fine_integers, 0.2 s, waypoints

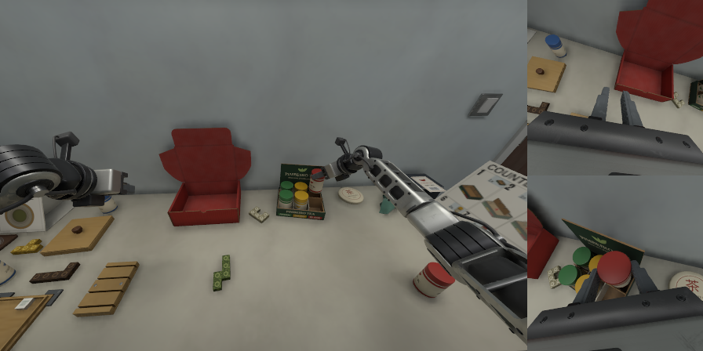R 680 -312 964, 64 29 -71, 41 -91 0, 55. L 522 301 1075, 70 1 -71, 1 -100 0, 22. Base. Camera 128 -11 1359, 82 -11 -56, -13 -99 0
67960,-31168,96378,-27000,-5786,-11175,5464,52198,30084,107524,-29011,-66,-11919,2194,0,0,0

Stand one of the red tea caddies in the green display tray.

67980,-31179,94536,-27001,-5783,-11203,4971,52187,30079,107534,-29012,-64,-11923,2194,2,-2,-2
